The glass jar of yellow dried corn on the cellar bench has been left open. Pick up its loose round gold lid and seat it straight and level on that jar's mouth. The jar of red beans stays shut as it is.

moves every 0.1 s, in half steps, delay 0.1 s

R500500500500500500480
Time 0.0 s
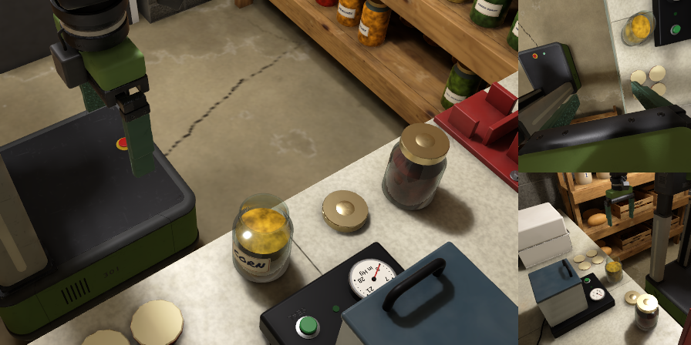C551 R463637373500600500558500418110e451570396

R513500503499506498500
R530500505496514497500
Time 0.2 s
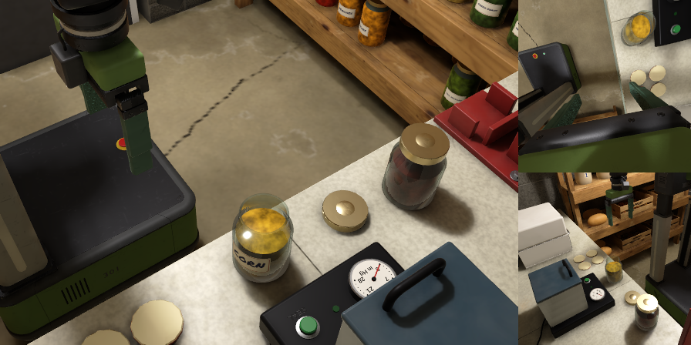C551 R463637373500600500558500418094e451570395

R554500508494524497500
R575500511493534495500
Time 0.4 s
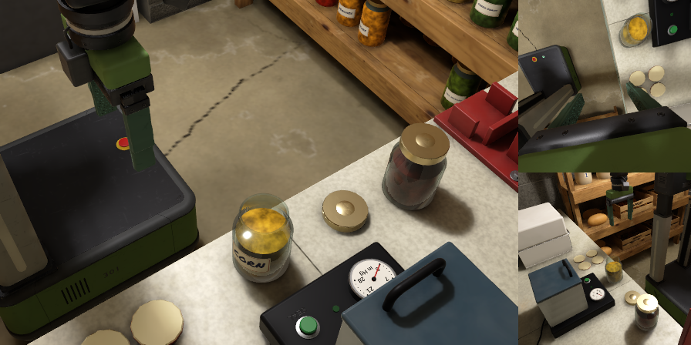C551 R466637374501600499554499416090e452570396

R590498512492542493500
R595498514493546490500
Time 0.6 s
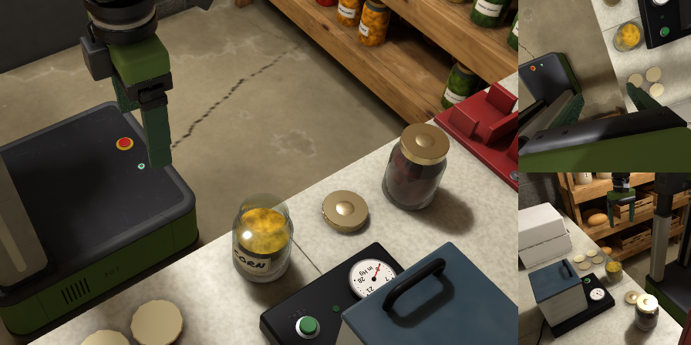C551 R472637375502600496545496411090e457570398

R596498516492546488500
R596496516493544486500
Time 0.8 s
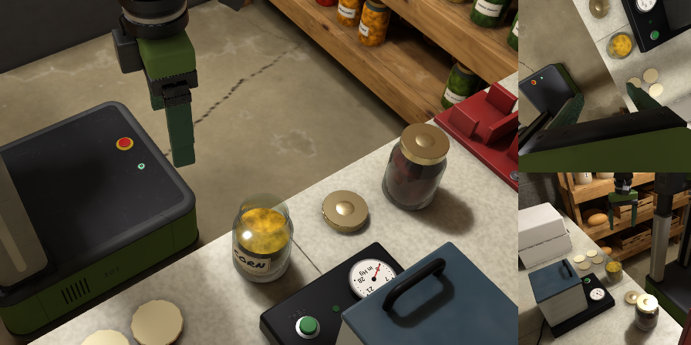C551 R481637376504600494532493405090e463570400

R595496514494544485500
R595496514496544484500
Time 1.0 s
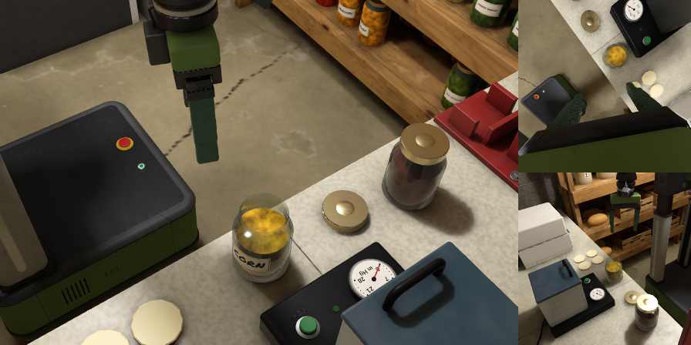C551 R489637377507599490518489402090e468570403

R592496513496546484500
R592494513497546486500
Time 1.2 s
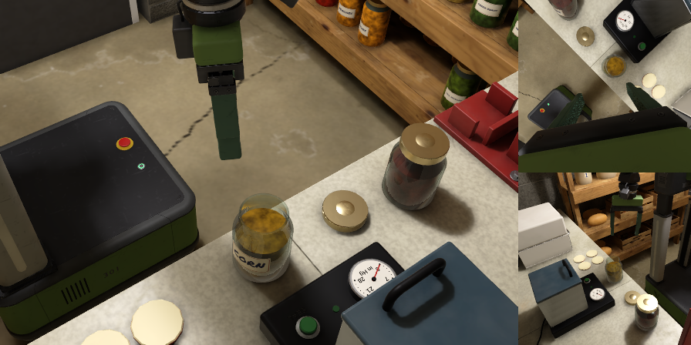C551 R497637378509599488505488401090e473570405

R591494514498544483500
R593494515500544482500
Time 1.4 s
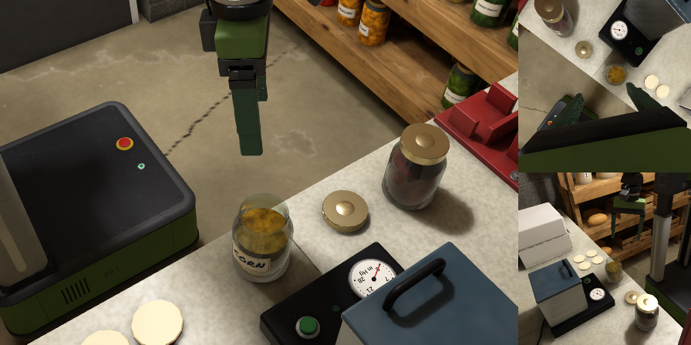C551 R505636379512598486490487401090e479570407

R591494514502544481500
R591494514502544481500
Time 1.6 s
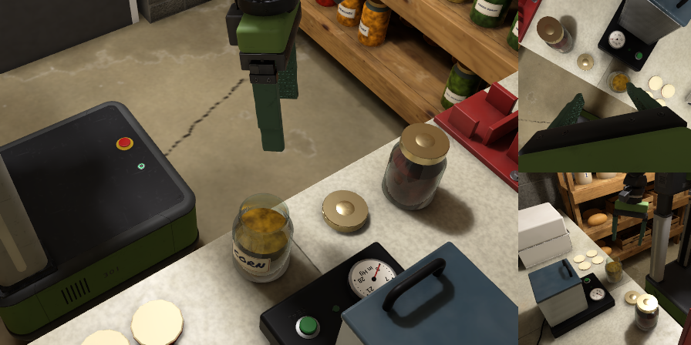C551 R513636381515598484477488404090e484570409

R591492514502542481500
R589492515503542480500
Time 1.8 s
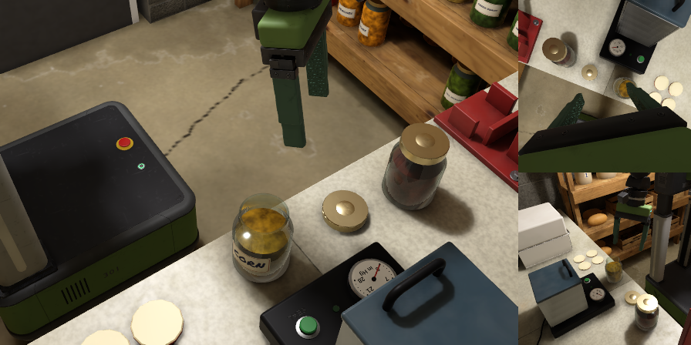C551 R520635382518597482464490407090e489570411

R583492513503540480500
R574492512504536482500
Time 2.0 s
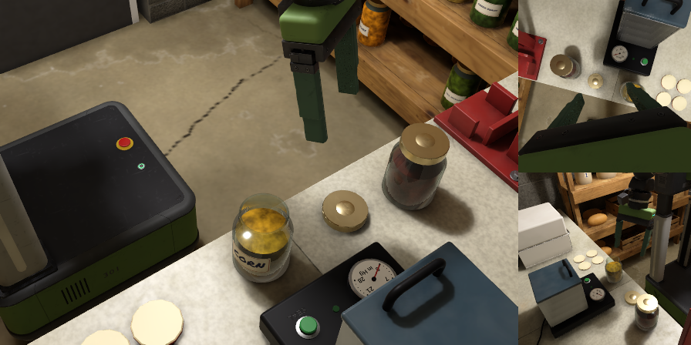C551 R528635383521596480452493413090e495570412

R559494510503528485500
R547494507503522489500
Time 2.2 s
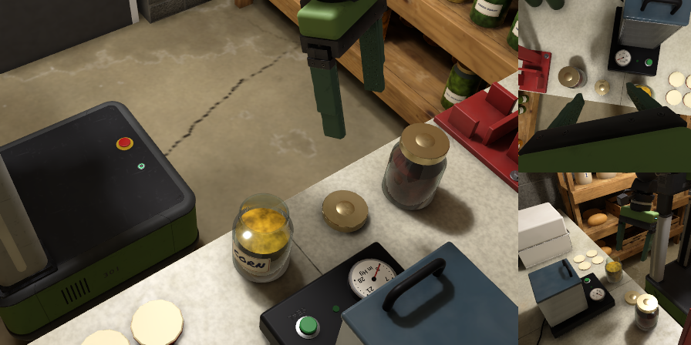C551 R534634384523595479442496418090e499570414

R530496505503514492500
hold
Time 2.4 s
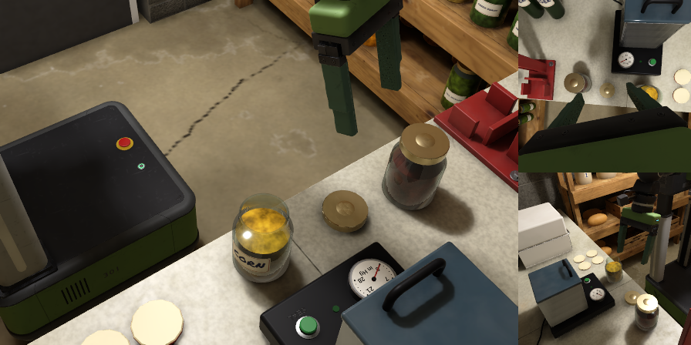C551 R538634384525594478437499422090e502570415

hold
hold
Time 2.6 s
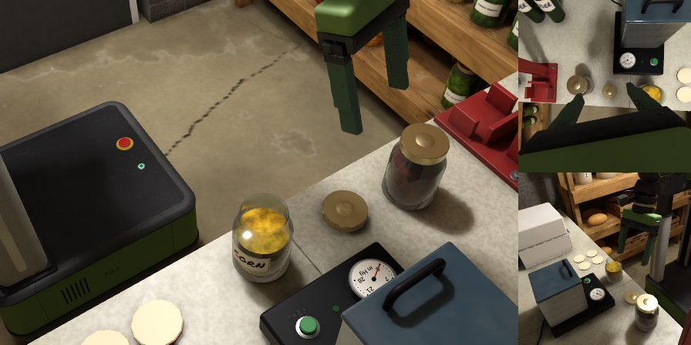C551 R539633384526594478436500424090e503570415

R500500500
R500504500
R500512500e502512499
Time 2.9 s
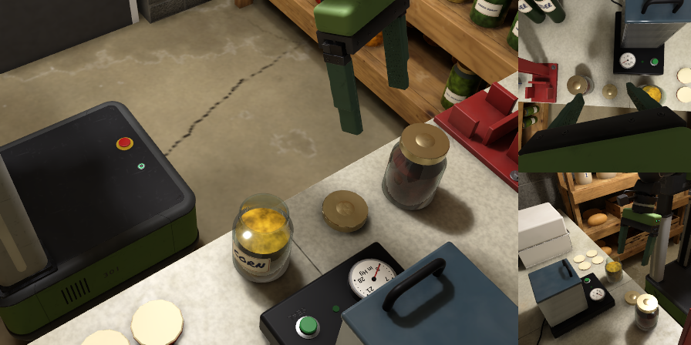C551 R539633384526594478436500423090e503570415

R500526500e500526500
R500540500e503540501
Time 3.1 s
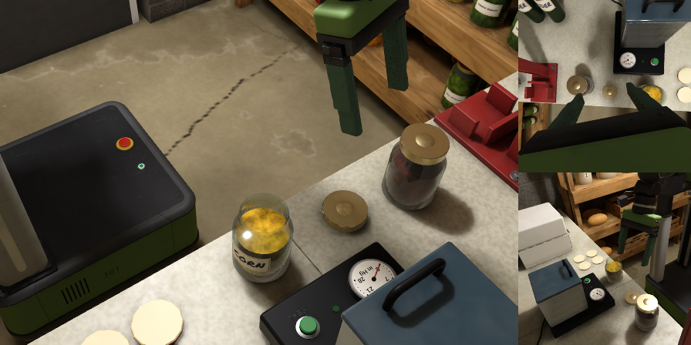C551 R539634384526594478436500423090e503571415

R500554500e504550498
R500566500e507554496
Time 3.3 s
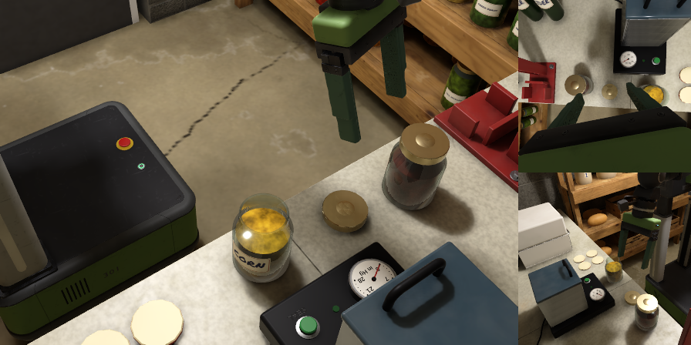C551 R539638384526594478436500423090e503574415

R501570502e509556495
R501570502e507556496
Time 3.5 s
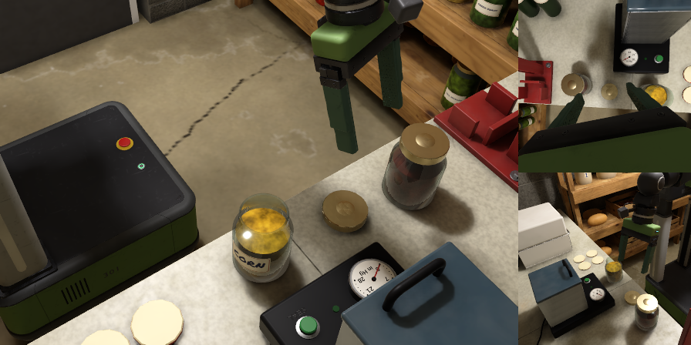C551 R539643384525594479436500423090e503579415

R501566502e504556498
R500568500e504556498
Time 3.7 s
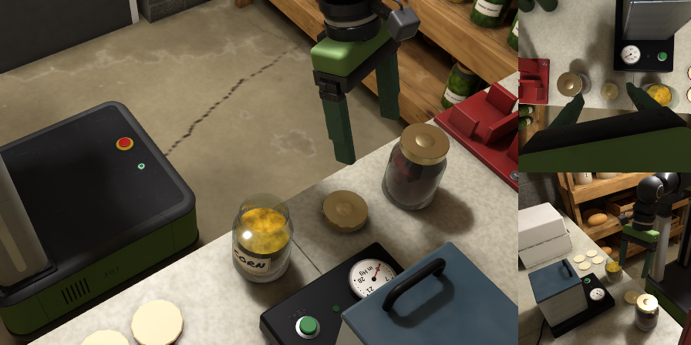C551 R539648385525595479436500423090e504584415

R500566500e502556499
R500568500e504556498
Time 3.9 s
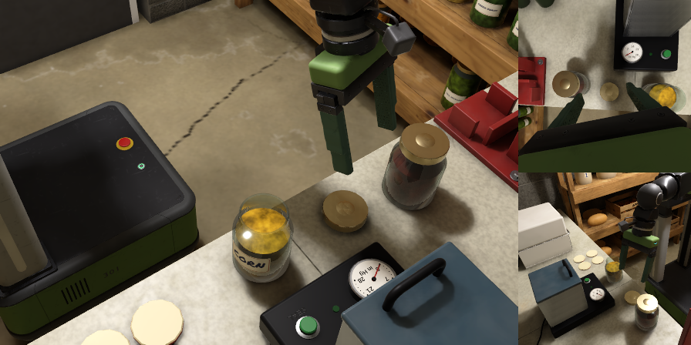C551 R539653385525595479436500423090e504589415

R500566500e502556499
R500566500e502556499
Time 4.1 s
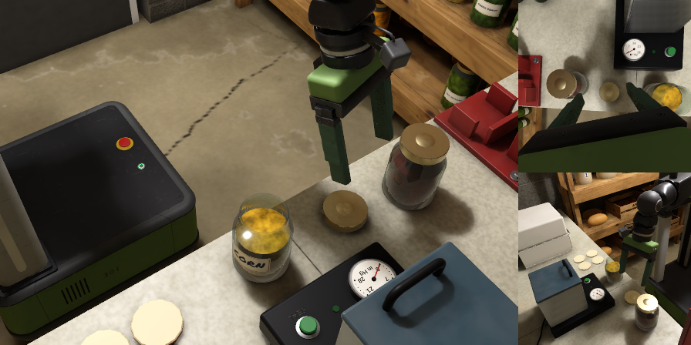C551 R539658385525595479436500423090e504594414

R500568500e502556499
R500566500e502556499
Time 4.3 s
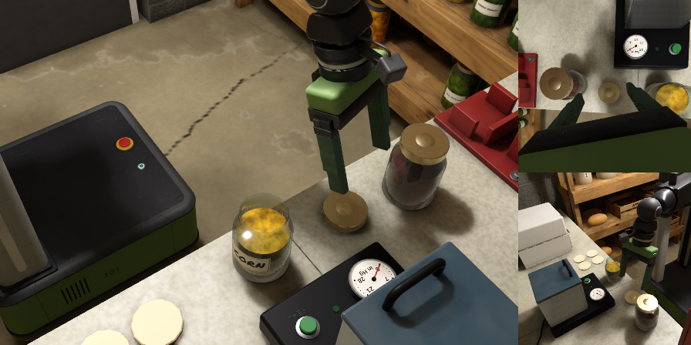C551 R539663385525595479436500423090e504599414

R500566500e502556499
R500562500e500556500
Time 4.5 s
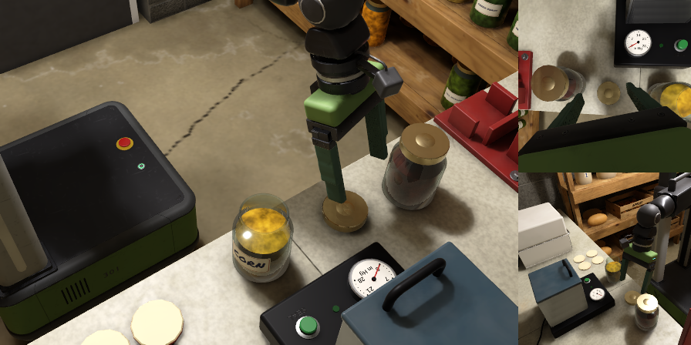C551 R539668385525595479436500423090e504604414

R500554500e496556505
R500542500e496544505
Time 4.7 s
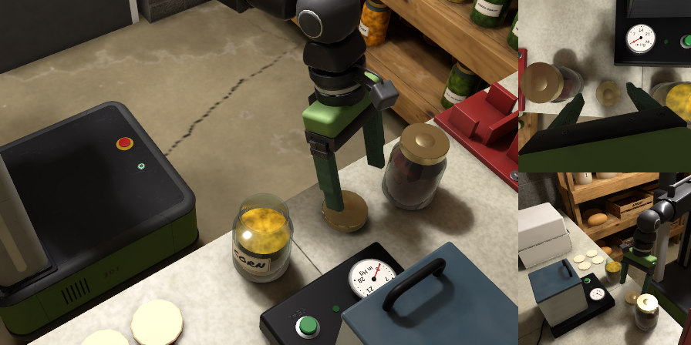C551 R539673385525595479436500423090e503609415

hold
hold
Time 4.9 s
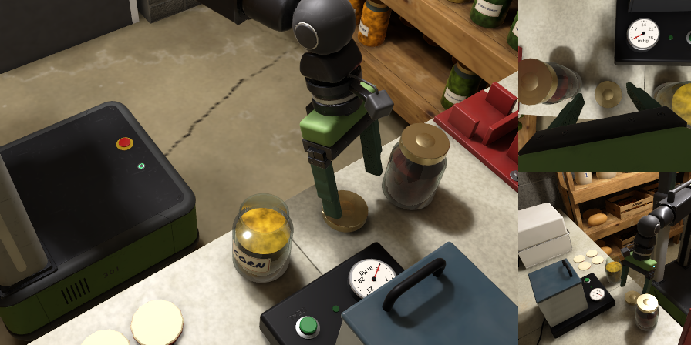C551 R539677385526594478436500423090e503613415

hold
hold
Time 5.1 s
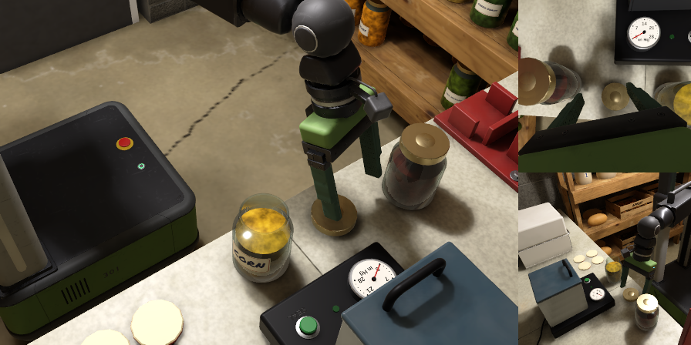C551 R539677384526594478436500423090e503614415

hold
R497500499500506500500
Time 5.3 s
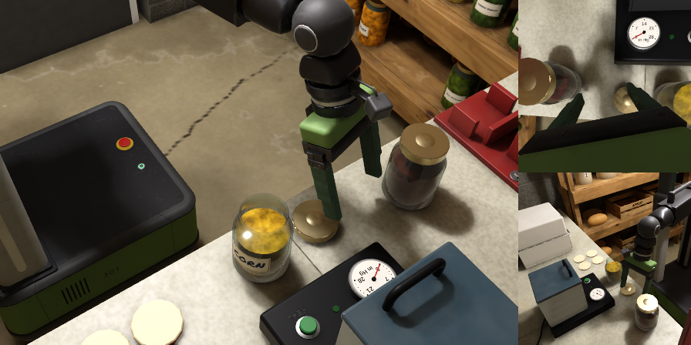C551 R539677384526594478436500423090e503614415

R492500497500510500500
R485500497500518500500
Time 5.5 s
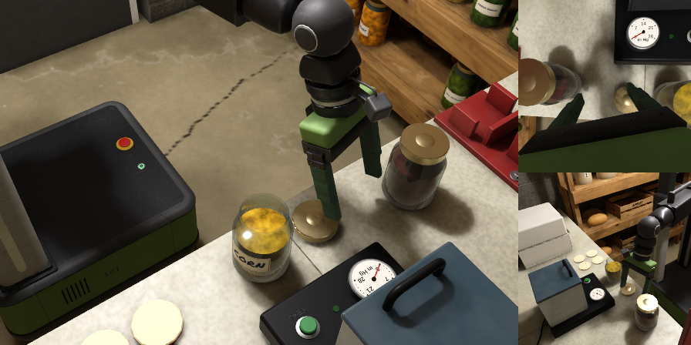C551 R539677384526594478434500424090e503614415

R481500494500526500500
R478500493500532500500
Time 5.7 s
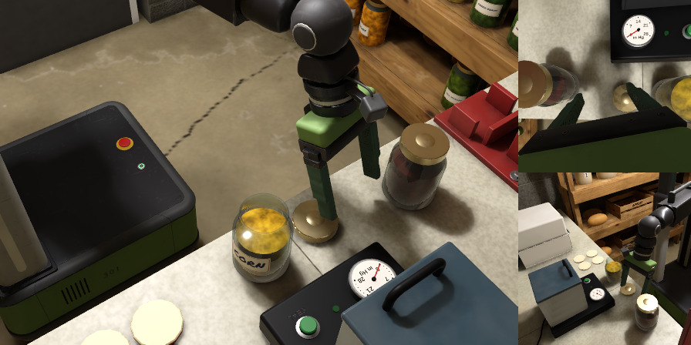C551 R538677384524594477431500428090e502614416

R478500493500536500500
R479500495500538500500
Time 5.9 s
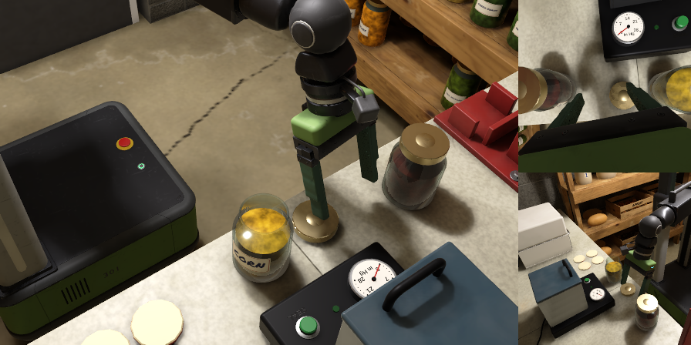C551 R536677383522594475424500435090e502614416

R481500494500540500500
R481500494500542500500
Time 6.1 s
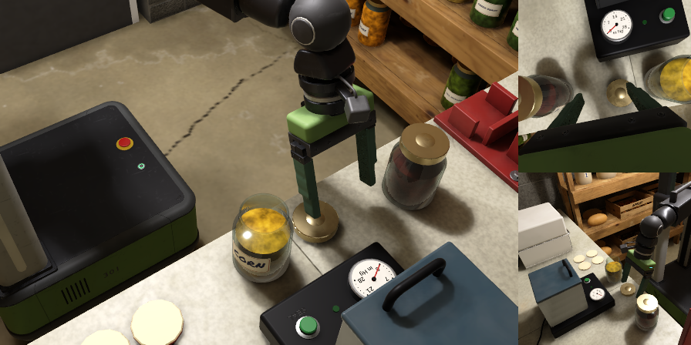C551 R534677383519594472417500444090e502614417

R481500494498542501500
R482500496500542500500
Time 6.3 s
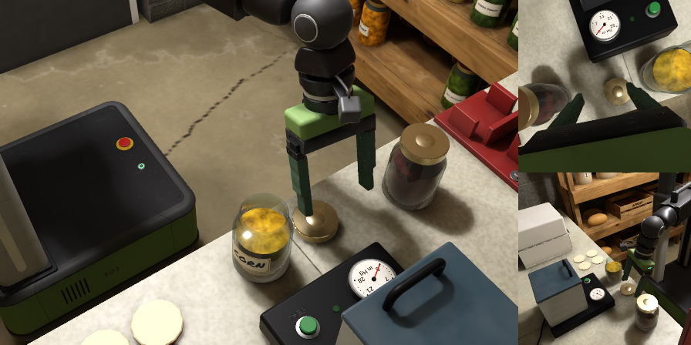C551 R532677382516594470410501455090e502614418

R484500495500540500500
R482500491501538502500
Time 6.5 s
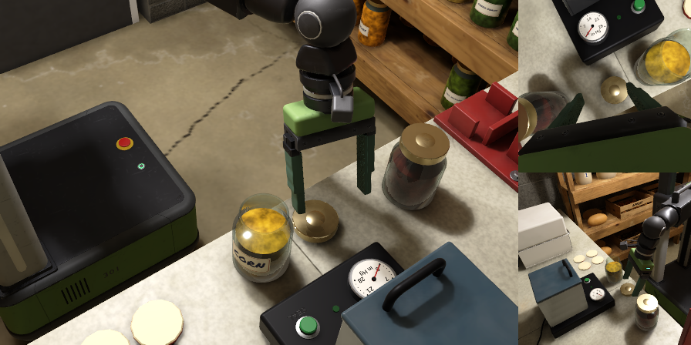C551 R531677382512594468406501467090e503614419

R482500491501534502500
R483500489498530501500
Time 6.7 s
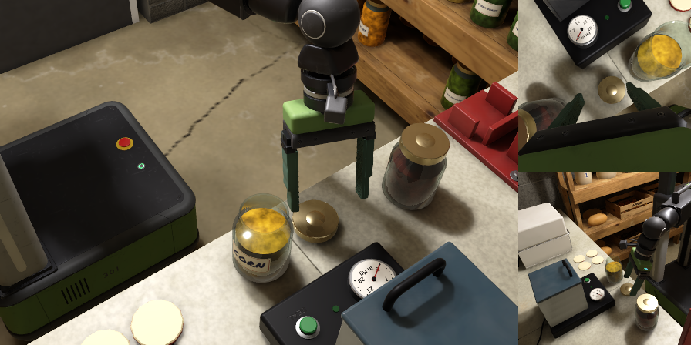C551 R529677381508594467402500478090e504614419

R484500490500524500500
R488500490500518500500
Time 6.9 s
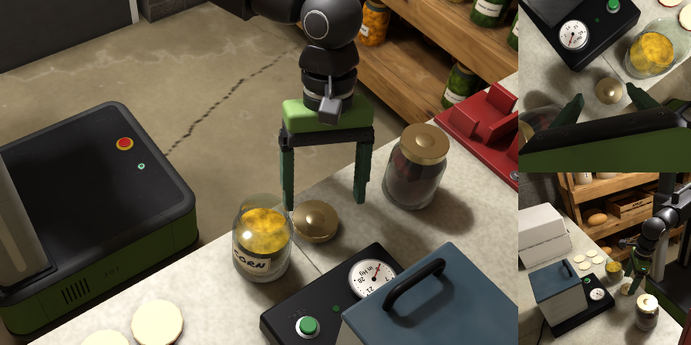C551 R528677380505594467401500487090e505614418

R492500493500514500500
hold
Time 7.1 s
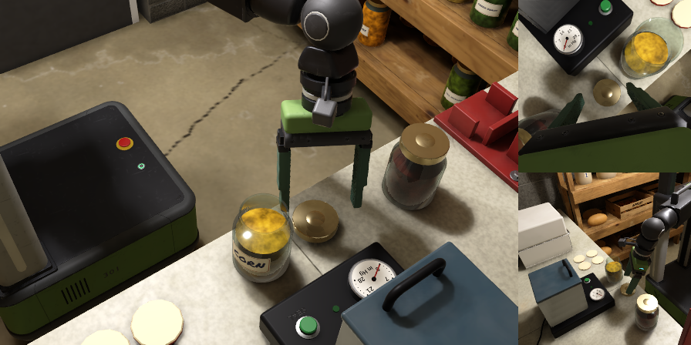C551 R527678379503594466400500492090e505614418

hold
hold
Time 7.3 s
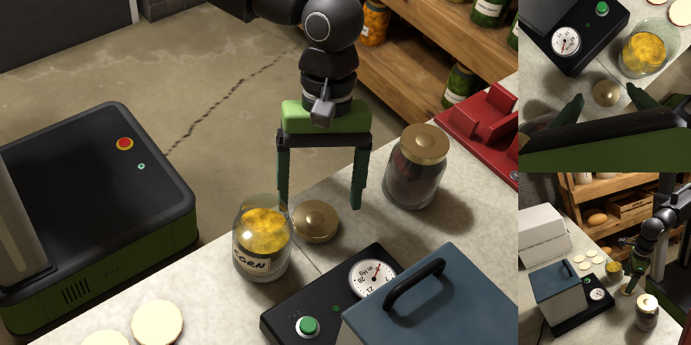C551 R526677379502594466400500494090e505614417

hold
R500510500e500510500
R500526500e500526500
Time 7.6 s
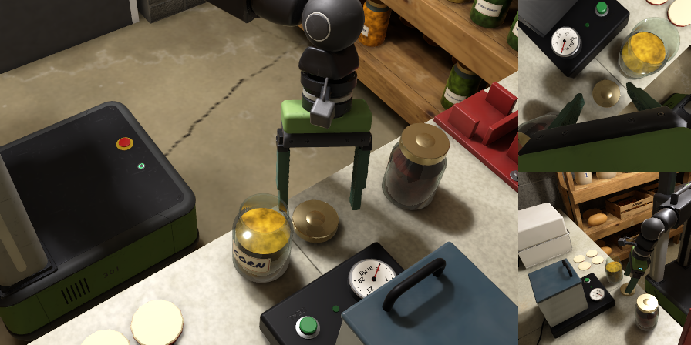C551 R526678379502594466400500495090e505614417

R500544500e501542497
R500554500e501552497
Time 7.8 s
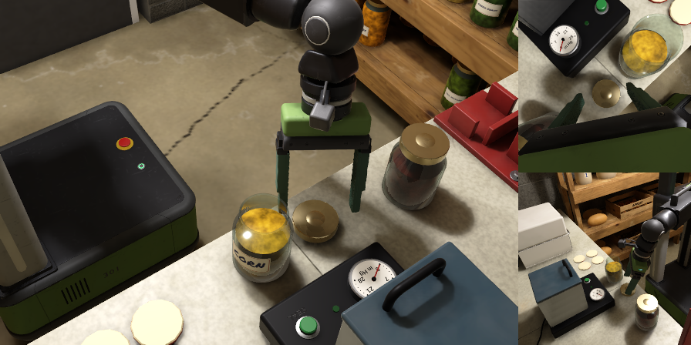C551 R526680379502594466400500494090e505616417

R500550500e500550500
R500536500e500536500
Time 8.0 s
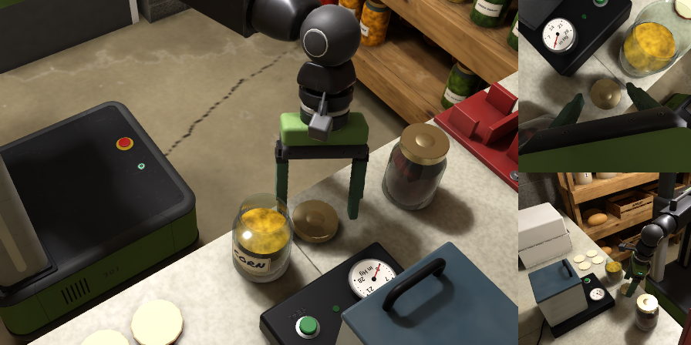C551 R526685379502594466400500494090e505620417

hold
hold
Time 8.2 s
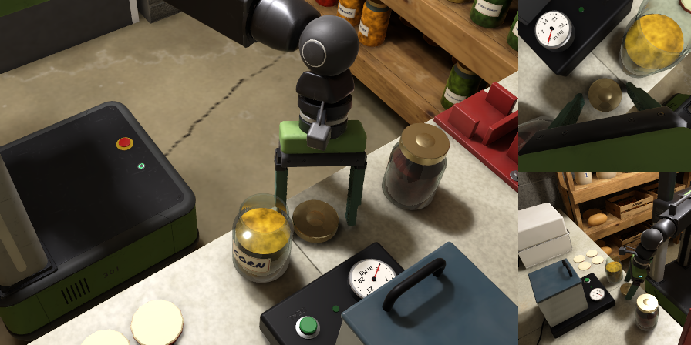C551 R526688379502594466400500494090e505624417

hold
R500498500500500500468
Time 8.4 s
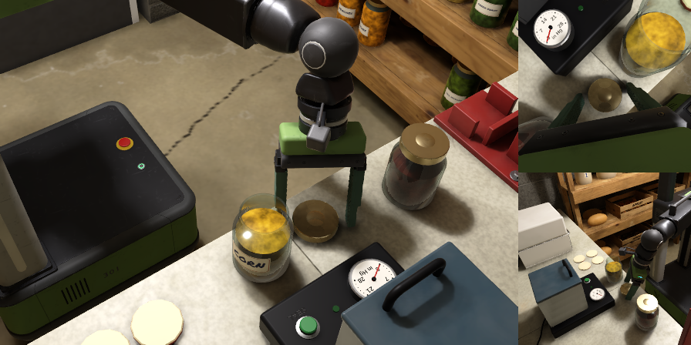C551 R526688379502594466400500494090e505625417

hold
R500500500
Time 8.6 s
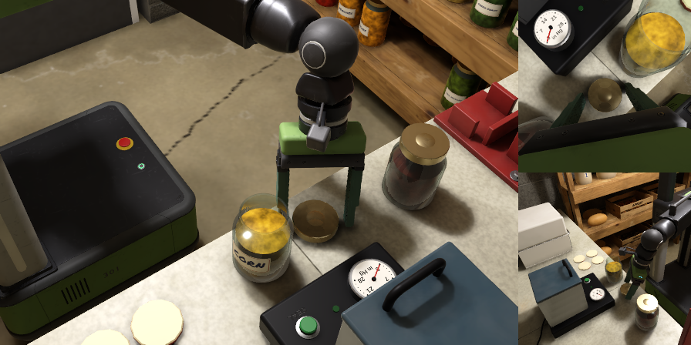C551 R526688379502594466400500494077e505625417

hold
hold
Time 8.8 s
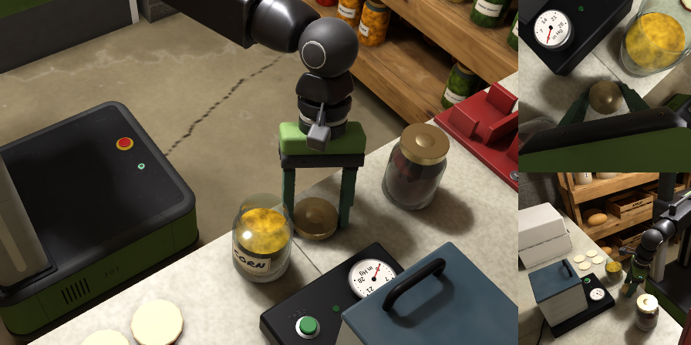C551 R526688379502594466400500494068e505625417

hold
R501496502
R501488502e502488499
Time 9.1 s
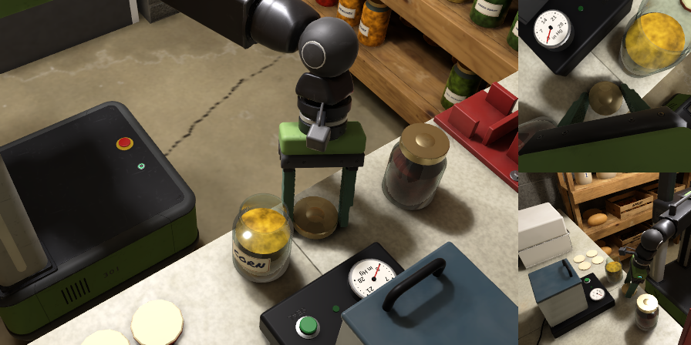C551 R526688379502594466400500494068e505625417

R500474500e502474499
R500458500e500460500
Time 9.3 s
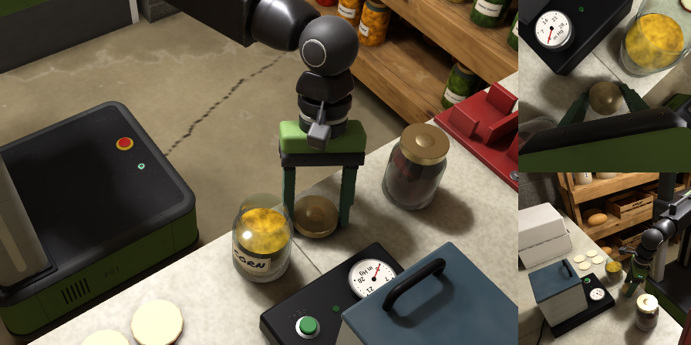C551 R526687379502594466400500494068e505624418

R500442500e499450503
R500430500e500444509
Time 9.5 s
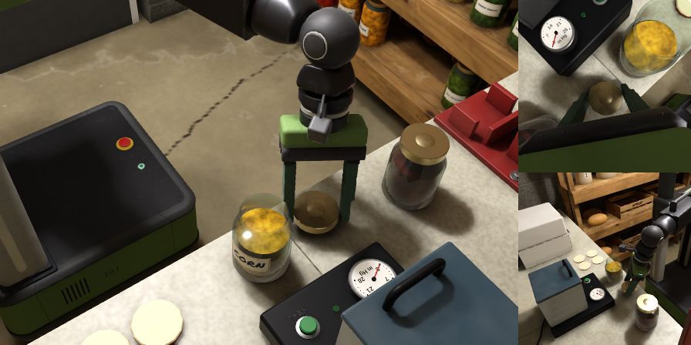C551 R526683379502594466400500494068e505621417

R500430500e500444509
R500432500e500444504
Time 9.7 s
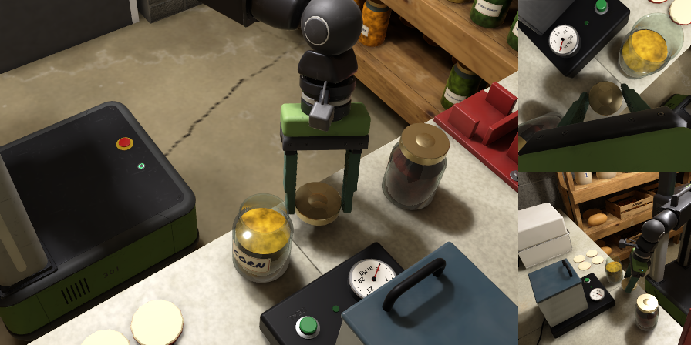C551 R526678379502594465400500494068e505616418

R500434500e501444502
R500432500e501444502
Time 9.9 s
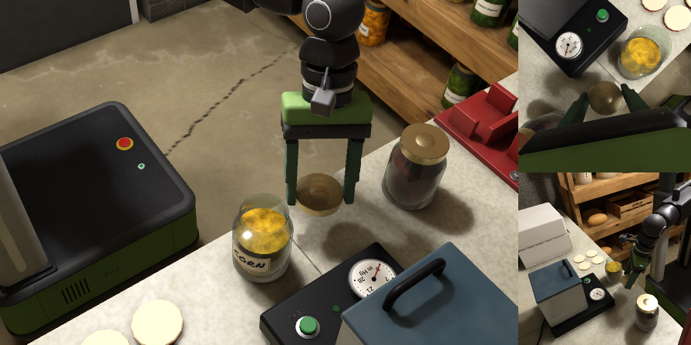C551 R526673379502593465400500494068e505611418

R500436500e502444499
R500432500e501444502
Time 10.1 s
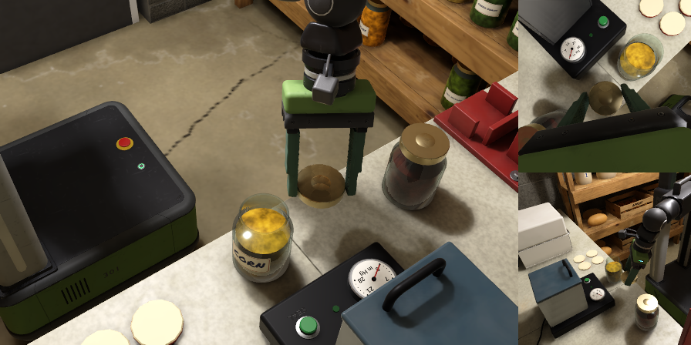C551 R526668379502593464400500494068e505606419

R502436499e502444499
R500434500e500444500
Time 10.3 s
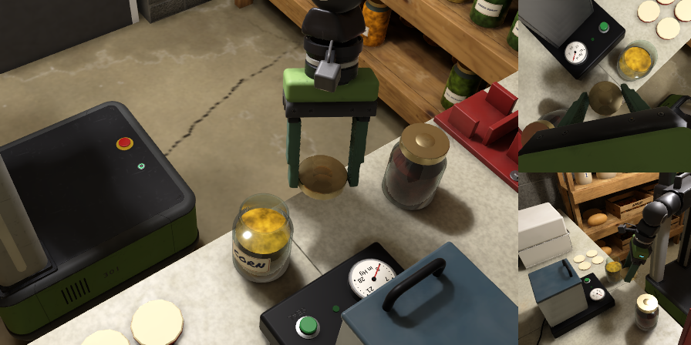C551 R526663379502593465400500494068e505601418

R501436502e502444499
R500442500e502444495
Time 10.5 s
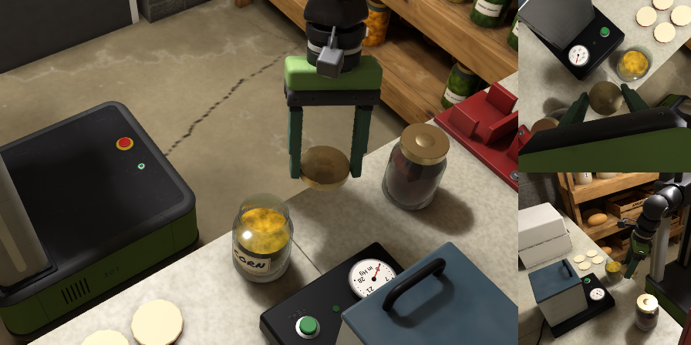C551 R526658379502594465400500494068e505596418

R500456500e503452492
R500474500e503472492
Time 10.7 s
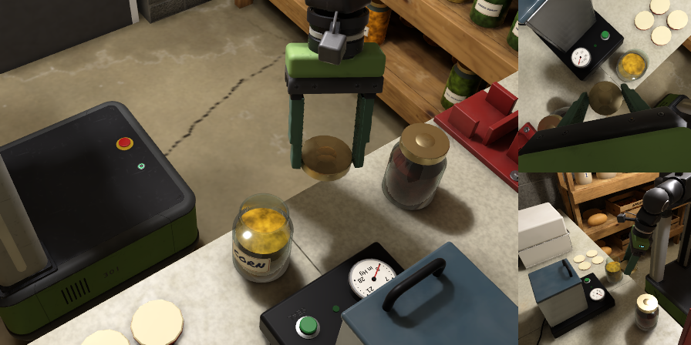C551 R526653379502594465400500494068e505591418

hold
hold
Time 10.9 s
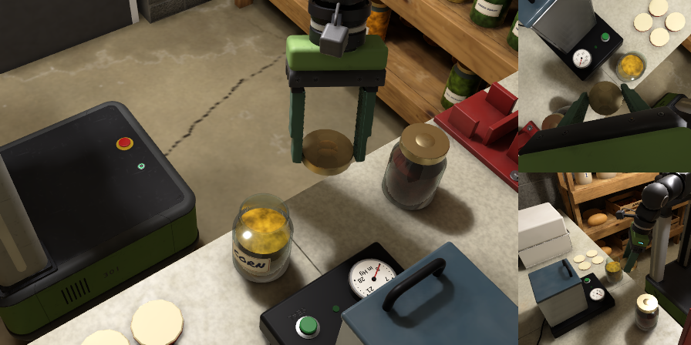C551 R526651379502594466400500494068e505588417

hold
R494500492500492500500
R483500484500482500500
